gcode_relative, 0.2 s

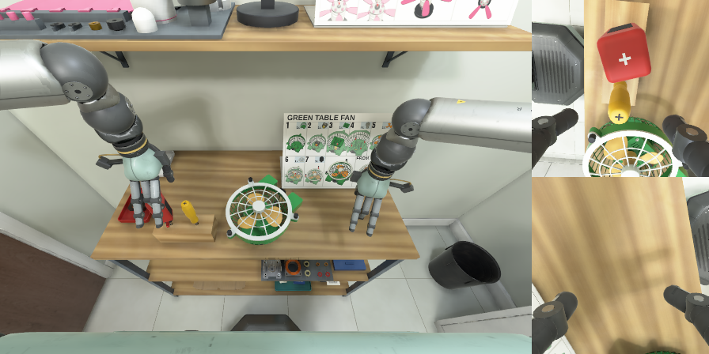R 480 -290 149, 0 1 -100, -97 24 0, 71, tips 0 -45 145, 23 101 130, 0 44 147, -23 98 133. L 449 265 258, -1 -5 -100, 100 1 -1, 69, tips 0 44 145, 23 -101 130, 0 -43 147, -23 -103 129. Base. Head 0 50. Camera 132 0 695, 64 0 -77, 0 -100 0

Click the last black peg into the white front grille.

T1 G91 G1 X-0.2 Y0.1 Z0.3 A0.0 B0.0 C0.0 S70.2
T2 G91 G1 X-7.8 Y43.7 Z7.1 A1.0 B-0.3 C0.0 S69.8
